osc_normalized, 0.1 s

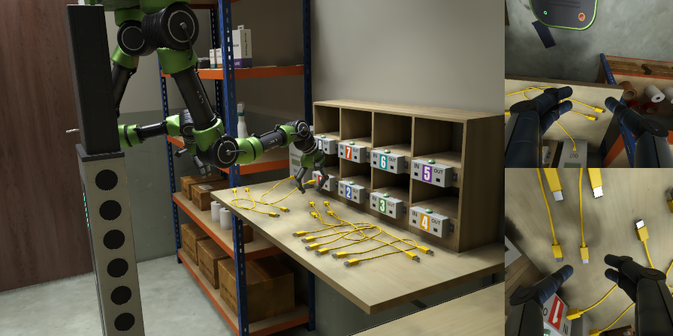R 602 -74 931, -1 16 -99, -96 26 5, 45, tips 0 -32 145, 12 30 146, -12 30 146. L 284 219 977, 27 0 -96, 0 100 0, 46, tips 0 32 145, 12 -32 146, -12 -31 146. Base. Camera -248 -1444 1402, 40 89 -23, 91 -42 -5

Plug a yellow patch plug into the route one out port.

[0.015, -0.003, -0.025, 0.000, 0.000, 0.000, 0.28, 0.000, 0.000, 0.000, 0.000, 0.000, 0.000, 0.000, 0.000, 0.000, 0.000, 0.000, 0.000, 0.000, 0.000, 0.000, 0.26, 0.000, 0.000, 0.000, 0.000, 0.000, 0.000, 0.000, 0.000, 0.000, 0.000, 0.000, 0.000]
